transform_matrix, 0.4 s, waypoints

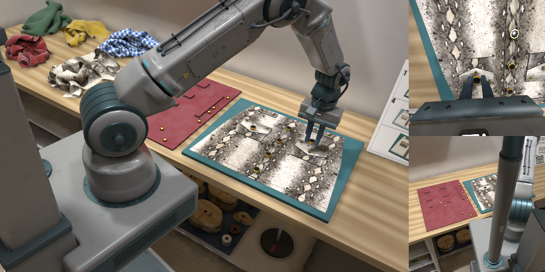R 611 -173 68, 0 0 -100, -19 98 0, 19. Base. Camera -211 -485 712, 58 53 -62, 70 -72 4
matrix: -0.982 -0.190 0.001 0.611 -0.190 0.982 -0.002 -0.173 -0.001 -0.002 -1.000 0.068; gripper: 0.019
base: 0.000 0.000 0.000

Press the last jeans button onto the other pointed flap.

matrix: -0.982 -0.189 0.001 0.610 -0.189 0.982 -0.003 -0.175 -0.001 -0.003 -1.000 0.061; gripper: 0.000
